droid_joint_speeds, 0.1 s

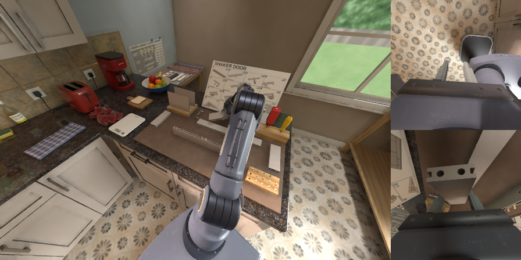R joints 58 33 -9 57 24 67 67, 381 -698 1042, 43 7 -90, -58 79 -22, 57. L joints -9 -31 -15 127 -28 82 0, 200 328 1127, 0 0 -100, 0 -100 0, 36. Torso joints 576. Base. Head -46 45. Camera 28 -60 1593, 49 -51 -70, -72 -69 0

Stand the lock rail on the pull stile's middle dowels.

[-0.44, -0.55, -0.14, 0.66, -0.56, -0.39, -0.12, 0.57, 0.00, 0.00, 0.00, 0.00, 0.00, 0.00, 0.00, 0.67, 0.000, 0.000, 0.000, 0.00, 0.00, 0.00]
